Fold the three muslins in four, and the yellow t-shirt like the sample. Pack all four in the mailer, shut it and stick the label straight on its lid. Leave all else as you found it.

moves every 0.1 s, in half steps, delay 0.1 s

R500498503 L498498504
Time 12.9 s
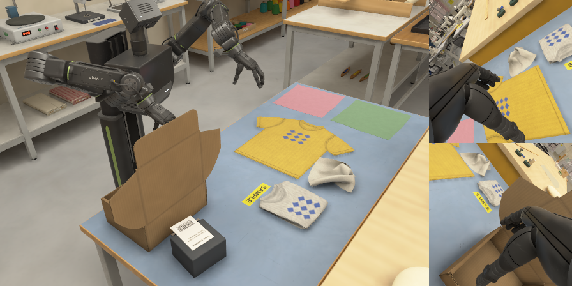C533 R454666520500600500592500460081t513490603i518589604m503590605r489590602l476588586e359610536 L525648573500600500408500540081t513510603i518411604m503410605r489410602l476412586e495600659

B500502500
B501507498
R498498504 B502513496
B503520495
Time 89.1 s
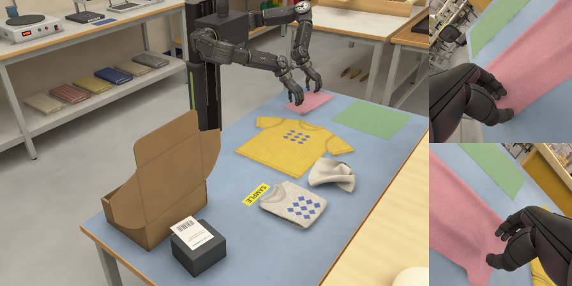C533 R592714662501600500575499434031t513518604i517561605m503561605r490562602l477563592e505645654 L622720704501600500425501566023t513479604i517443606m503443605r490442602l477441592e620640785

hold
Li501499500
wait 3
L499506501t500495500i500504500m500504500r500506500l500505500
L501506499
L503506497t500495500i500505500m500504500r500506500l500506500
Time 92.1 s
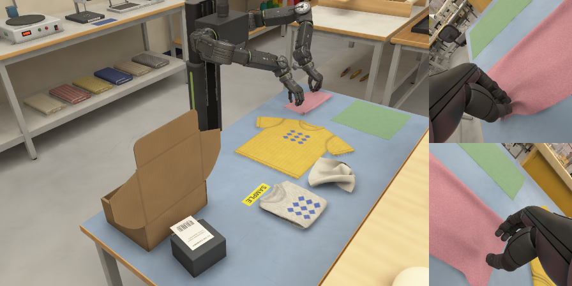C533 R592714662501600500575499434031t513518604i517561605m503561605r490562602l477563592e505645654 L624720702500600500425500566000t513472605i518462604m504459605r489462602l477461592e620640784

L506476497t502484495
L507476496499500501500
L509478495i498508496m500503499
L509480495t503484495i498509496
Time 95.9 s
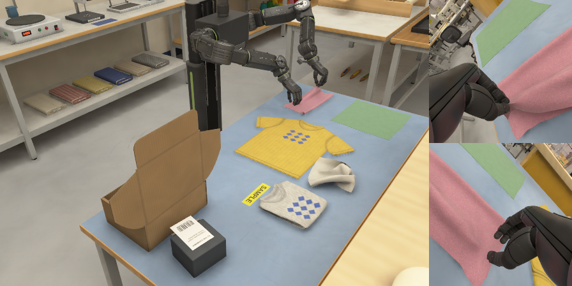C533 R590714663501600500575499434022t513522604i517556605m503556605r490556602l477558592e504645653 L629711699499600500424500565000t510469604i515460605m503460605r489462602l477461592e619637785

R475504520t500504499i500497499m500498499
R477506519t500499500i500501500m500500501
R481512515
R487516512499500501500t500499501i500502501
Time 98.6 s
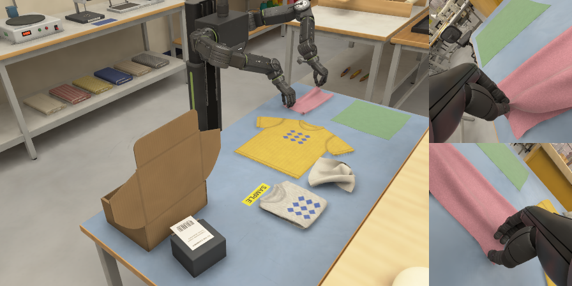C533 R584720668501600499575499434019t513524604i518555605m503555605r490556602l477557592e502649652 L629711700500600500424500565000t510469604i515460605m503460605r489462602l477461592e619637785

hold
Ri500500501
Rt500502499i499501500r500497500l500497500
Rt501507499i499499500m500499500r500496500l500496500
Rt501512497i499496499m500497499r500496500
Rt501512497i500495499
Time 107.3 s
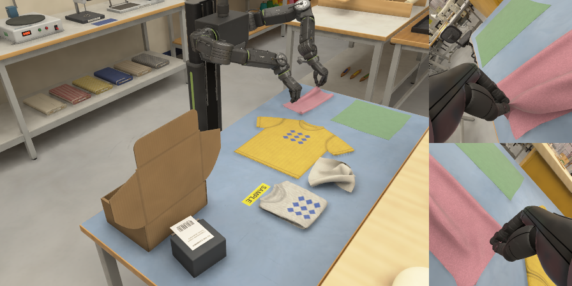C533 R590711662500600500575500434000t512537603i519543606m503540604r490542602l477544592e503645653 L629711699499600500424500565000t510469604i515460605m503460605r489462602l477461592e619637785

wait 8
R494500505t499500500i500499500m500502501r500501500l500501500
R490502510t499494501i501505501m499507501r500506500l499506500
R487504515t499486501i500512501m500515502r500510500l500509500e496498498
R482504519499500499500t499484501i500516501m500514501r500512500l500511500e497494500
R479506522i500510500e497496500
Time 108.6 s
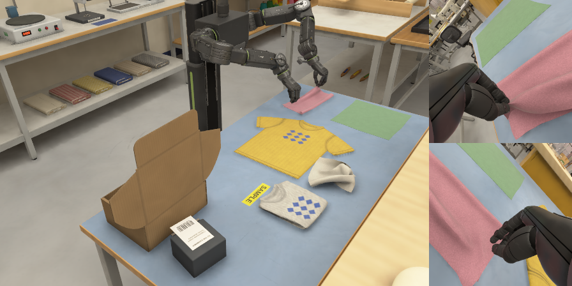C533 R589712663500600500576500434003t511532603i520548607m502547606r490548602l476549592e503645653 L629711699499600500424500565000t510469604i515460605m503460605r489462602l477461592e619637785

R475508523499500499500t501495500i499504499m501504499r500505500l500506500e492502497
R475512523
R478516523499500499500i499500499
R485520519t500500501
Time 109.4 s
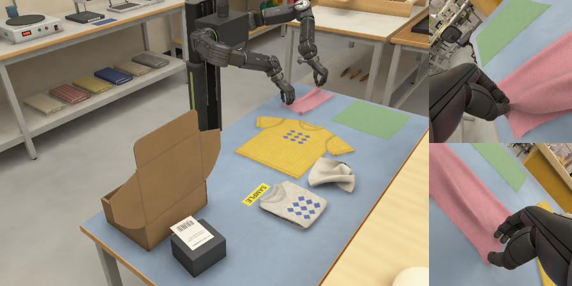C533 R583717669501600499576498434023t512521604i518557606m503557605r489556602l476558592e501647652 L629711699499600500424500565000t510469604i515460605m503460605r489462602l477461592e619637785

R499504501
hold
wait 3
R499502501
R499506501
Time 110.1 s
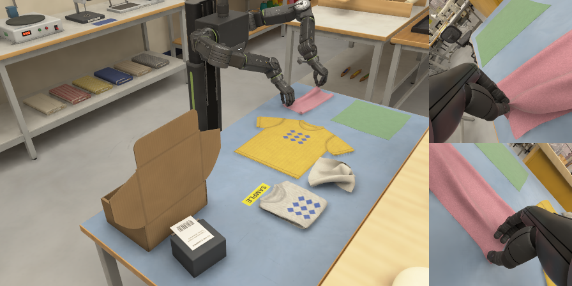C533 R583719669501600499576498435022t513522605i518556606m503557605r489556602l476558592e501648652 L629711699499600500424500565000t510469604i515460605m503460605r489462602l477461592e619637785

R499510501
R499510501
R499512501
R499514501
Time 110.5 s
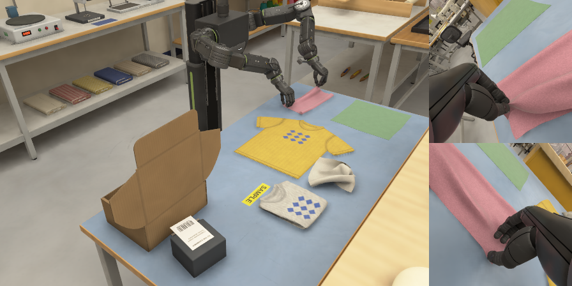C533 R583720669501600499576498435022t512522605i518556606m503557605r489556602l476558592e502649652 L629711699500600500424500565000t510469604i515460605m503460605r489462602l477461592e619637785

R499512501m500499500
R500510500
hold
hold
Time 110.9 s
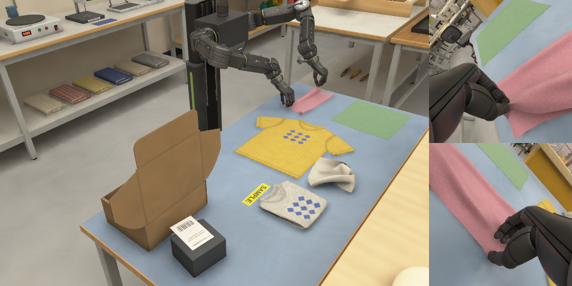C533 R583720670501600499576498434021t512522604i518556605m503556605r489556602l476558592e502649652 L629711700500600500424500565000t510469604i515460605m503460605r489462602l477461592e619637785

hold
Rt501501500i500499500r500499500l501499500
Rt501505500i500495500m500496500r500495500l501495500
R500508497
R502508496t501505500i500495500m500496500r500495500l500495500
R503508494t501505500i500494500m500496500r500495500l500495500
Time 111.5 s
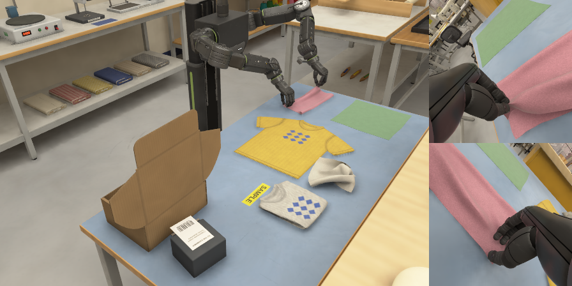C533 R583720669501600499576498435016t512524605i518552606m503553605r489553602l477554592e502649652 L629711700500600500424500565000t510469604i515460605m503460605r489462602l477461592e619637785

R503508497t500505500i500495500m500496500r500495500l500495500
R503510497t500506500i500494500m500496501r500495500l500495500
R504510496t500507499i500494499m500495500r500495500l500495500
R503508494t501502499i500493499m500495500r500495500l500495500
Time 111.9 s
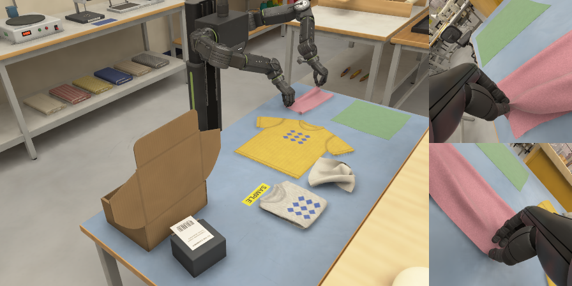C533 R584720669501600499576498435009t512526605i518547606m503548605r489547602l477548592e502649652 L629711700500600500424500565000t510469604i515460605m503460605r489462602l477461592e619637785

Ri500494499m500495500r500494500l500495500
R500508497i500495499m500495500r500494500l500495500
Rm500495500
R497510500t500503500i499500500m500499500
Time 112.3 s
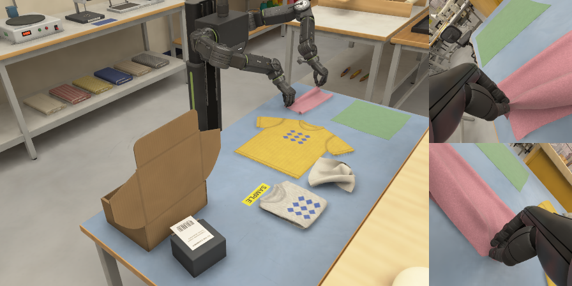C533 R585720668501600499576498435002t512527605i518540605m503542605r489540603l477542592e503649652 L629711700499600500424500565000t510469604i515460605m503460605r489462602l477461592e619637785

Rt501509498i499498499m500499499
R497508500t502515496i499495498m500498499
Rt502518494i500493497m501496498
hold
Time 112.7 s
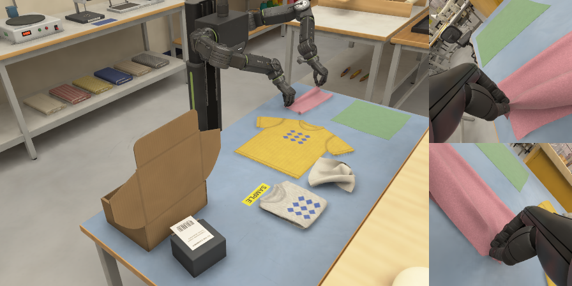C533 R585720668501600499576498435000t512529604i517538604m503541605r489538602l477540592e503650652 L629711700500600500424500565000t510469604i515460605m503460605r489462602l477461592e619637785

Ri499494497
hold
hold
hold
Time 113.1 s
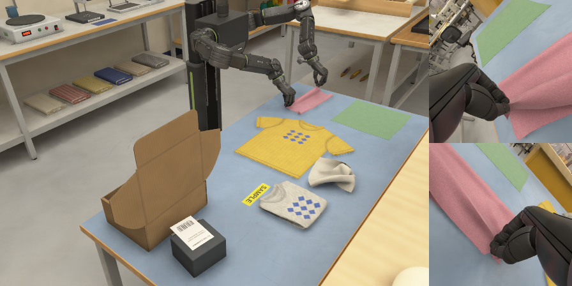C533 R585720668501600499576498435000t512532604i517537604m504541605r489538602l477540592e503650652 L629711700499600500424500565000t510469604i515460605m503460605r489462602l477461592e619637785

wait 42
R500500500
R500498500
R499494499
R500488497
R502480496501500501500
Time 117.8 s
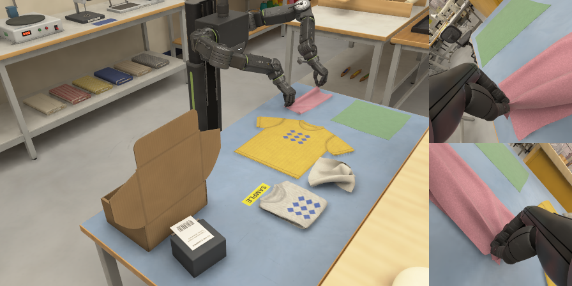C533 R585720668501600499576498435000t512532604i517538604m504541605r489538602l477540592e503649652 L629711699499600500424500565000t510469604i515460605m503460605r489462602l477461592e619637785

R503476494
R504476493
R506478492
R507480490
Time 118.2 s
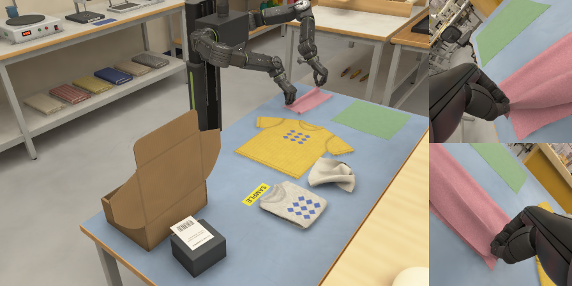C533 R586716666500600499576499435000t512532604i517538604m504541605r489538602l477540592e502648652 L629711699499600500424500565000t510469604i515460605m503460605r489462602l477461592e619637785

R507482488
R507484488
R506486489
R506488492
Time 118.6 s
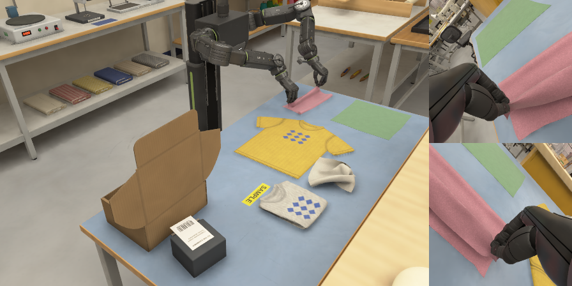C533 R587713664500600500576499434000t512532604i517538604m504541605r489538602l477540592e502646652 L629711699499600500424500565000t510469604i515460605m503460605r489462602l477461592e619637785

R504490493500502500500
hold
hold
hold
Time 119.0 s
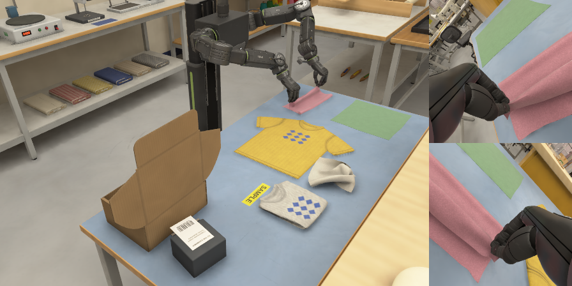C533 R589711663500600500575500434000t512532604i517538604m504541605r489538602l477540592e502646652 L629711699499600500424500565000t510469604i515460605m503460605r489462602l477461592e619637785

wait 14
R501494499 L501494499
R503490494 L504490496500502500500
R506484492501502499500 L509486492
R509480489 L512482489500504500500
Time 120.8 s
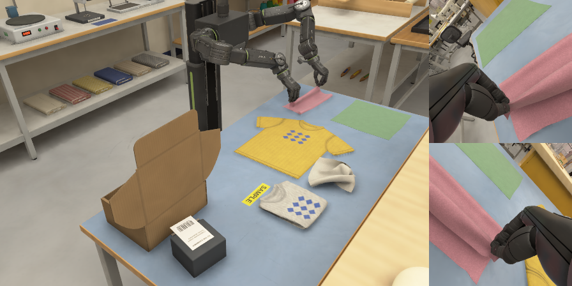C533 R589711662500600500575500434000t512532604i517538604m504541605r489538602l477540592e502645653 L630710699499600500424500565000t510469604i515460605m503460605r489462602l477461592e619637785

R510478485500504500500 L515480486500504500500
R513476482500504500500e511486506 L518478484499504499500
R513476482500504500500 L519478482499504499500
R515476481500504500500 L519478482501506499500
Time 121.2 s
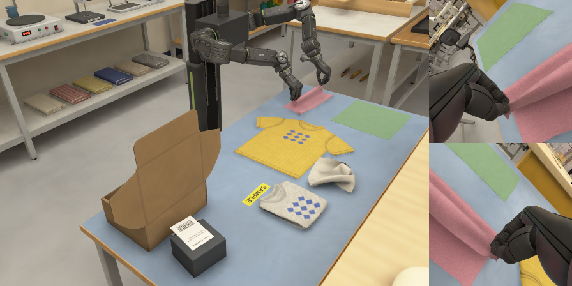C533 R591707659500600500574500432000t512532604i517538604m504541605r489538602l477540592e503644653 L632707696499600500426500567000t510469604i515460605m503460605r489462602l477461592e619636784

R515476481500504500500 L519478482501506499500
R516478479500504500500 L520480481
R518478478500504500500 L519480479499504499500
R516480476500504500500 L519482479499504499500
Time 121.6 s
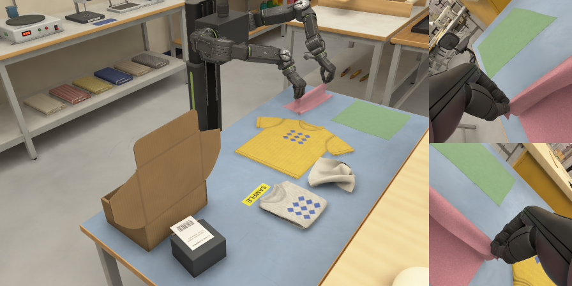C533 R594703656500600501572500431000t512532604i517538604m504541605r489538602l477540592e504642654 L636704693500600500428500569000t510469604i515460605m503460605r489462602l477461592e618636782

R516482476499504499500 L519482479500504500500
R518482478499504499500 L519484479500504500500
R516484479499504499500 L518486481500504500500e492502480
R515486481500504500500 L516488482499504499500
